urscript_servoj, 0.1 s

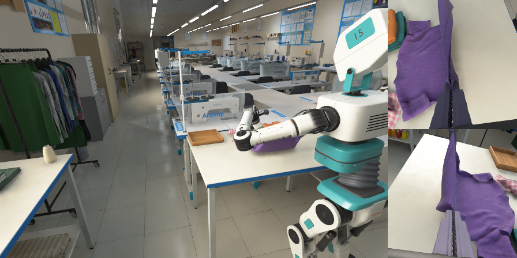R joints 102 63 -130 117 -41 19 -76, 430 -111 128, 22 77 -60, 98 -19 10, 3. L joints 50 60 -47 110 -89 75 -60, 459 189 151, 15 -51 -85, -96 13 -25, 3. Torso joints 354. Base. Camera -598 1007 743, 88 -29 -37, -33 -94 -5
servoj([1.7828, 1.0971, -2.2655, 2.0360, -0.7093, 0.3341, -1.3341]) # right
rq_move(249) # right
servoj([0.8692, 1.0433, -0.8238, 1.9279, -1.5496, 1.3104, -1.0521]) # left
rq_move(250) # left
set_torso([0.354])
set_base([0.000, 0.000, 0.0000])

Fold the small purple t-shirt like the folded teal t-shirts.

servoj([1.7506, 1.1042, -2.2769, 2.0801, -0.8323, 0.2994, -1.2484]) # right
rq_move(244) # right
servoj([0.8163, 1.0852, -0.8345, 1.9801, -1.5597, 1.2764, -1.0430]) # left
rq_move(253) # left
set_torso([0.355])
set_base([0.000, 0.000, -0.0001])
